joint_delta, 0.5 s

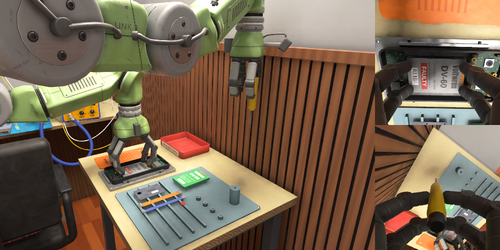R joints -12 36 36 46 106 164 -90, 627 -86 1061, 0 0 -100, -89 -46 0, 11, tips 19 -14 130, 18 13 131, -18 6 130, -18 -6 130. L joints -7 -20 54 68 135 126 -46, 454 155 850, 0 0 -100, 99 -13 0, 63, tips 19 37 147, 18 -43 147, -18 -43 146, -18 39 147. Torso joints 769. Base. Camera 116 -478 1218, 61 72 -34, 76 -65 0

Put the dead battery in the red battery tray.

R500500500500500500500489t500508496i503485491m500489492r500511493 L500490524502481530481486t500476494i500535492m500535492r500466491 B500500500
